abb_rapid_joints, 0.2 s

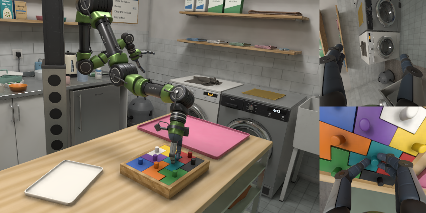R joints 63 29 62 -34 -74 -115, 301 -773 61, 2 3 -100, 55 83 4, 16, tips 0 -15 145, 12 18 146, -12 17 146. L joints 5 -8 138 -2 -106 5, 519 271 274, 88 16 -44, -44 -8 -90, 126, tips 0 75 145, 12 -74 147, -12 -74 147. Torso joints 740. Base. Camera -104 -1622 548, 35 89 -29, 94 -34 7
T_ROB_R: MoveAbsJ [63.0,29.4,62.4,-34.0,-74.2,-115.0], vmax, fine, tool0;
T_ROB_R: g_MoveTo 15.6;
T_ROB_R: Set_thumb [0.0,-15.1,144.5];
T_ROB_R: Set_index [11.5,18.2,146.1];
T_ROB_R: Set_middle [-11.5,17.2,146.0];
T_ROB_L: MoveAbsJ [4.6,-8.1,138.0,-2.3,-106.1,4.6], vmax, fine, tool0;
T_ROB_L: g_MoveTo 126.1;
T_ROB_L: Set_thumb [0.0,75.2,145.4];
T_ROB_L: Set_index [11.5,-74.1,146.5];
T_ROB_L: Set_middle [-11.5,-74.1,146.5];
Set_torso [740.4];
Set_base [0.0,0.0,0.0];

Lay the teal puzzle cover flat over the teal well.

T_ROB_R: MoveAbsJ [63.2,28.3,67.6,-33.3,-77.4,-117.5], vmax, fine, tool0;
T_ROB_R: g_MoveTo 58.0;
T_ROB_R: Set_thumb [0.0,-39.8,145.5];
T_ROB_R: Set_index [11.5,40.7,146.6];
T_ROB_R: Set_middle [-11.5,40.7,146.5];
T_ROB_L: MoveAbsJ [4.6,-8.2,138.0,-2.3,-106.1,4.6], vmax, fine, tool0;
